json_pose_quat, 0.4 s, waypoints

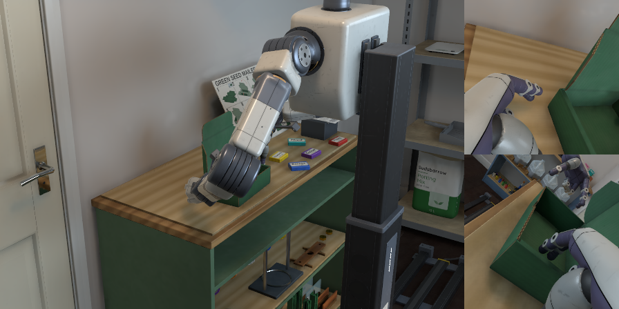R 376 -130 41, 3 25 -97, -10 96 25, 89, tips 15 -6 124, 24 99 126, 6 97 125, -10 40 60, -22 39 55. L 351 156 88, 3 -85 -53, -100 -7 5, 96, tips 15 12 123, 23 -106 124, 6 -107 125, -10 -40 66, -22 -39 60. Base. Camera -678 1542 903, 53 -76 -38, -82 -57 0
{"right": {"position": [0.376, -0.130, 0.041], "rotation": [0.019, -0.049, 0.991, 0.125], "gripper": 0.089, "thumb": [0.015, -0.006, 0.124], "index": [0.024, 0.099, 0.126], "middle": [0.006, 0.097, 0.125], "ring": [-0.010, 0.040, 0.060], "little": [-0.022, 0.039, 0.055]}, "left": {"position": [0.351, 0.156, 0.088], "rotation": [0.347, 0.646, -0.588, 0.340], "gripper": 0.096, "thumb": [0.015, 0.012, 0.123], "index": [0.023, -0.106, 0.124], "middle": [0.006, -0.107, 0.125], "ring": [-0.010, -0.040, 0.066], "little": [-0.022, -0.039, 0.060]}, "base": [0.000, 0.000, 0.000]}

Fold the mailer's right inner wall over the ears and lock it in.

{"right": {"position": [0.371, -0.129, 0.042], "rotation": [-0.003, -0.049, 0.992, 0.116], "gripper": 0.092, "thumb": [0.015, -0.007, 0.124], "index": [0.024, 0.100, 0.125], "middle": [0.006, 0.100, 0.125], "ring": [-0.010, 0.038, 0.072], "little": [-0.021, 0.039, 0.059]}, "left": {"position": [0.353, 0.157, 0.087], "rotation": [0.348, 0.647, -0.587, 0.340], "thumb": [0.015, 0.013, 0.123], "index": [0.024, -0.106, 0.124], "ring": [-0.010, -0.040, 0.067]}}
